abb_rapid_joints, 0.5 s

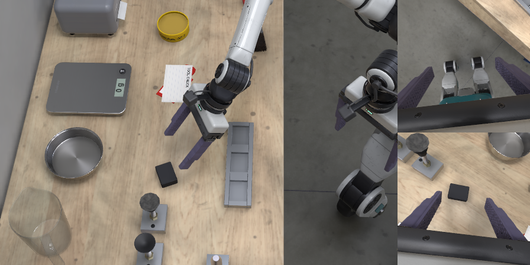R joints -45 138 34 92 -90 51 -116, 629 -373 98, 53 -20 -82, -33 -94 2, 90. L joints 124 5 -85 81 122 -102 81, 371 -36 234, 0 0 -100, 0 -100 0, 128. Torso joints 322. Camera 1046 305 1439, -31 -43 -85, -75 66 -6
T_ROB_R: MoveAbsJ [-45.3,138.2,34.2,91.6,-89.9,50.9,-116.4], vmax, fine, tool0;
T_ROB_R: g_MoveTo 90.0;
T_ROB_L: MoveAbsJ [123.5,5.1,-84.9,80.9,122.3,-102.0,80.9], vmax, fine, tool0;
T_ROB_L: g_MoveTo 128.0;
Set_torso [322.1];

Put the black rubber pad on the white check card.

T_ROB_R: MoveAbsJ [-55.4,142.3,35.6,84.4,-99.9,44.5,-106.4], vmax, fine, tool0;
